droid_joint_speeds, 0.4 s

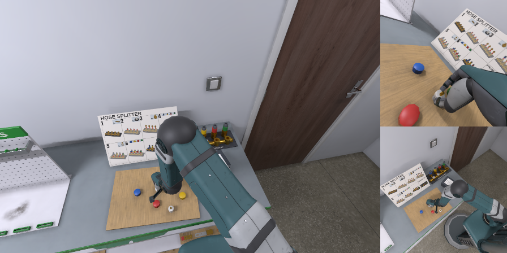R joints -39 60 116 -34 12, 436 329 44, -5 12 -99, 87 49 2, 10, tips 15 29 124, 16 64 125, 7 44 66. Torso joints 835. Base. Camera 20 172 928, 69 -1 -73, -2 -100 0

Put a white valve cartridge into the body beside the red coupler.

[0.08, -0.38, 0.19, 0.18, 0.01, 1.00, 0.000, 0.000, 0.000, 0.000, 0.000, 0.000, 0.000, 0.000, -0.007, 0.000, 0.000, 0.000, 0.000]
